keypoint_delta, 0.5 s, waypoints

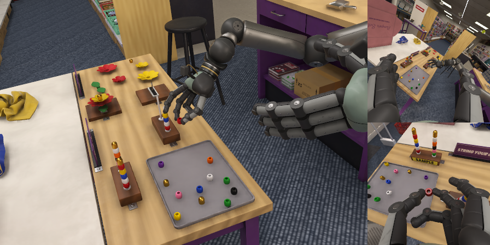R -73 542 896, -60 65 -46, -63 -2 78, 12, tips 0 -16 145, 23 49 147, 0 14 148, -23 -22 98. L 134 235 449, -64 15 76, 66 -41 63, 126, tips 0 76 145, 23 -74 147, 0 -74 147, -23 -74 147. Base. Camera 668, -7 53 85, 99 12 0

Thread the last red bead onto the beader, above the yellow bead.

R455463561471500536493500521t500505498i500500500m500494498r500500500 L500500500 B500500500
